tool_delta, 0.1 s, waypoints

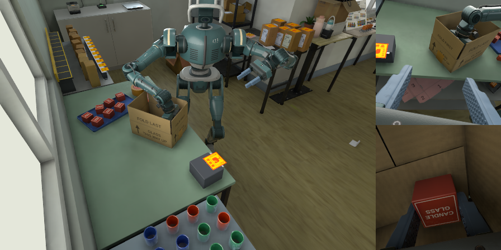R -50 838 933, 30 96 0, 45 -14 88, 48. L 281 553 953, -82 49 -28, -33 -1 95, 70. Base. Camera 880, 1 66 75, 100 -1 0

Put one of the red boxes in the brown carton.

R500500500500500500497 L500500500500500500501 B500500500
